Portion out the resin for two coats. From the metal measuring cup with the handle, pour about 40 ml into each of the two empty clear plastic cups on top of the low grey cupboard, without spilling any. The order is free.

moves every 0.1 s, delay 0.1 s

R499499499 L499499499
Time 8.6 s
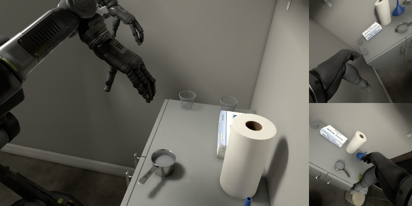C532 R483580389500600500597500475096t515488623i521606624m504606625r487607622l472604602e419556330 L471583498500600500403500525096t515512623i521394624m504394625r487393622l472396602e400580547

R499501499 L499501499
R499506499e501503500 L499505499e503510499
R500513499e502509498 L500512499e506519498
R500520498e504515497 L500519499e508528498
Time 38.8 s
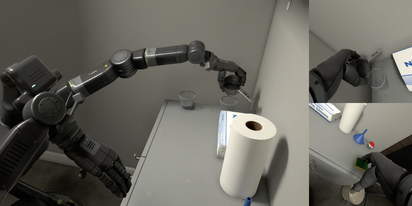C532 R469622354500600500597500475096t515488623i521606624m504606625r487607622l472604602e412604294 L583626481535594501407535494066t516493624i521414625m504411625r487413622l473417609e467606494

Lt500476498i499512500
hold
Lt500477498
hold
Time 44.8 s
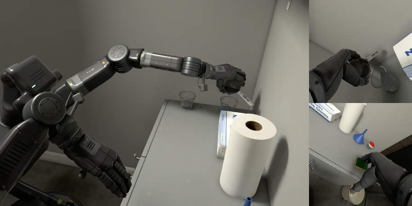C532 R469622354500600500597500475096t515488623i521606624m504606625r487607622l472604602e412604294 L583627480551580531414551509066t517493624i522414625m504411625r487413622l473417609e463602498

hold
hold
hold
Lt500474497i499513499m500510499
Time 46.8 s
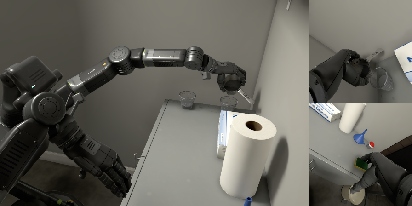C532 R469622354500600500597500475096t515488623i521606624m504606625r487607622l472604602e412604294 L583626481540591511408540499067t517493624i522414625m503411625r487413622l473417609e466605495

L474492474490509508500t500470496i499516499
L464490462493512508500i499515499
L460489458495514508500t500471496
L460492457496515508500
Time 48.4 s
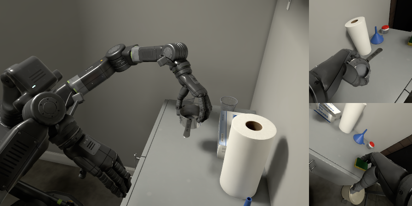C532 R469622354500600500597500475096t515488623i521606624m504606625r487607622l472604602e412604294 L526623418482594470422505562066t516493624i522414625m503410625r487412622l473417609e463603499

L463516458495514508500t500476498
L465520461496513507500
L467521464496512506500
L473523471496510505500
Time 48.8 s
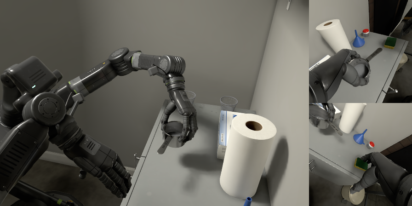C532 R469622354500600500597500475096t515488623i521606624m504606625r487607622l472604602e412604294 L512630402467589470435501576066t516493624i522414625m504410625r487412622l473417609e466607495

L481525480497506504500
L490526490499503502500e507518498
L496526497e506517500
L499522500e504513501
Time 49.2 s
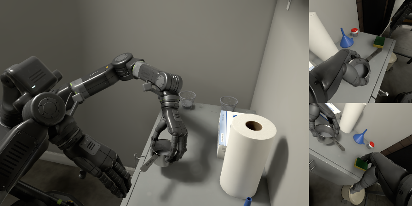C532 R469622353500600500597500475096t515488623i521606624m504606625r487607622l472604602e412603294 L505640394460587470441501581066t516493624i522414625m504410625r487412622l473417609e469613494

L499516501
L499511500
L499508500
L499505500
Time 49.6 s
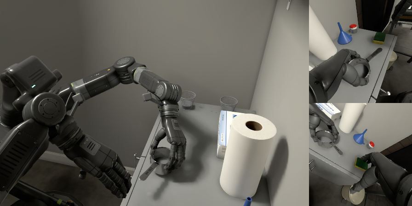C532 R469622353500600500597500475096t515488623i521606624m504606625r487607622l472604602e412604294 L505647394460587470441501581066t516493624i522414625m504410625r487412622l473417609e469615495

hold
hold
hold
hold
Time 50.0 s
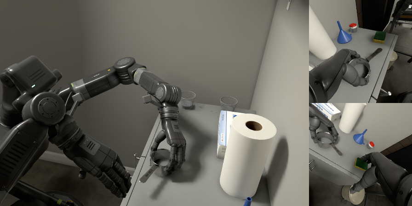C532 R469622353500600500597500475096t515488623i521606624m504606625r487607622l472604602e412604294 L505648394460587470441501581066t516493624i522414625m504410625r487412622l473417609e469615495

L500500501
L500500502
hold
L499500501
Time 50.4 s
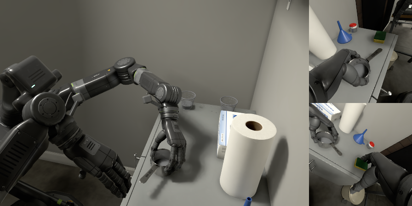C532 R469622353500600500597500475096t515488623i521606624m504606625r487607622l472604602e412604294 L505648395460587470441501581066t516493624i522414625m504411625r487412622l473417609e469615495

hold
hold
hold
hold
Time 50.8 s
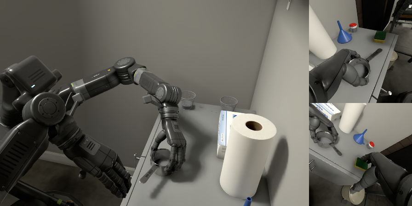C532 R469622353500600500597500475096t515488623i521606624m504606625r487607622l472604602e412604294 L505649395460587470441501581066t516493624i522414625m504411625r487412622l473417609e469615495

Lt500487500i499506500m500505500r501501500
Lt500499500i500501500m500501500r500501500
Lt500501500i500499500m500499500r500499500l500499500
Lt500501500i500498500m500498500r500498500l500498500
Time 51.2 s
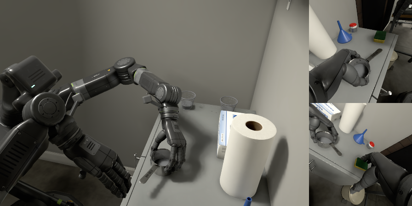C532 R469622353500600500597500475096t515488623i521606624m504606625r487607622l472604602e412604294 L505649395460587470441501581069t517495624i522413625m503410625r487412622l473417609e469615495

Lt500501500i500498500m500498500r500497500l500497500
Lt500502500i500497500m500497500r500497500l500497500
Lt499508500i500492500m500493500r500492500l500492499
Lt499512500i499487500m500488500r500488500l500488496
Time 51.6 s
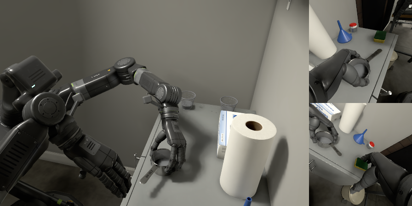C532 R469622354500600500597500475096t515488623i521606624m504606625r487607622l472604602e412604294 L505649395460587470441501581074t517497624i522410625m503407625r487409622l473413609e469615496

Li499492501l500489496
Li499495500m501496500l500491496
hold
hold
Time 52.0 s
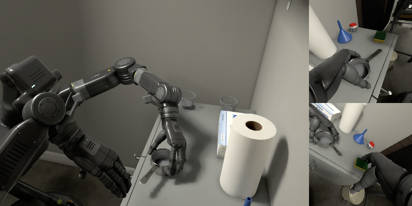C532 R469622354500600500597500475096t515488623i521606624m504606625r487607622l472604602e412604294 L505649395460587470441501581096t515508624i521399626m504397626r487398622l472400605e469615496

L499497500i500499500
L500494500499500501500i500499500
L501487500t500501500i500498500m500499500r501498500l500499499
L503479502
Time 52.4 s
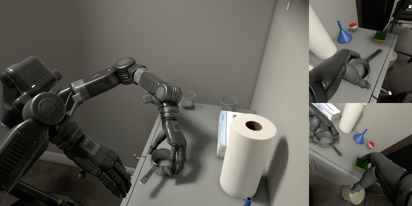C532 R469622353500600500597500475096t515488623i521606624m504606625r487607622l472604602e412604294 L505648395459586469441501581096t515509624i521398625m504398626r487398622l472399604e469615495

L500469505t500502499i500498499m500498499r500497500l500498499
L493461509
L486457512t500502500m500498500l500498499
L481456514i500496499r500499500
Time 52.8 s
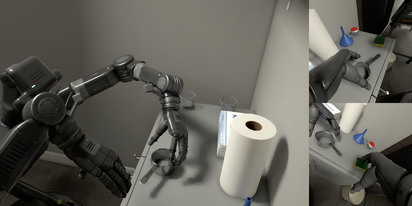C532 R469622353500600500597500475096t515488623i521606624m504606625r487607622l472604602e412604294 L505635397459586469441501581096t515511623i521399626m504396625r487394622l472396603e467609496

L480461513m500498501
L482467512m500499500
L485475509i500497499
L490483506
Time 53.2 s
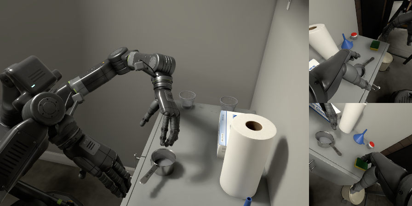C532 R469622354500600500597500475096t515488623i521606624m504606625r487607622l472604602e412604294 L497621402460586469441501581096t515512623i521396625m504394625r487393622l473397603e463604500

L494489503
hold
hold
hold
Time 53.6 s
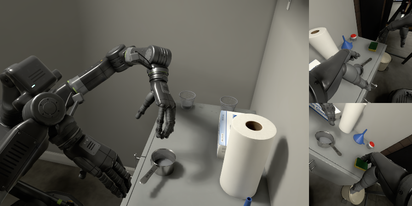C532 R469622353500600500597500475096t515488623i521606624m504606625r487607622l472604602e412604294 L496618403459586469441501581096t515512623i521394624m504394625r487393622l473397603e462603500

hold
hold
hold
hold
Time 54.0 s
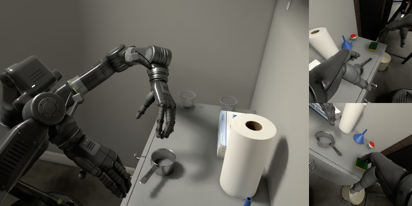C532 R469622354500600500597500475096t515488623i521606624m504606625r487607622l472604602e412604294 L496618403459586469441501581096t515512623i521394624m504394625r487393622l473397603e462603500

hold
hold
hold
hold
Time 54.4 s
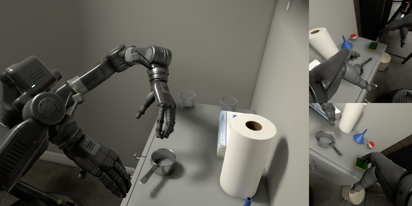C532 R469622354500600500597500475096t515488623i521606624m504606625r487607622l472604602e412604294 L496618403459586469441501581096t515512623i521394624m504394625r487393622l473397603e462603500

hold
hold
hold
hold
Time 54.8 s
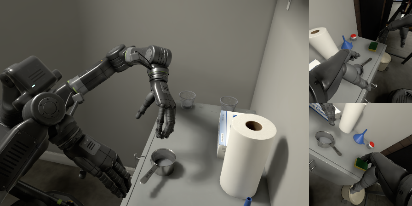C532 R469622354500600500597500475096t515488623i521606624m504606625r487607622l472604602e412604294 L496618403459586469441501581096t515512623i521394624m504394625r487393622l473397603e462603500

hold
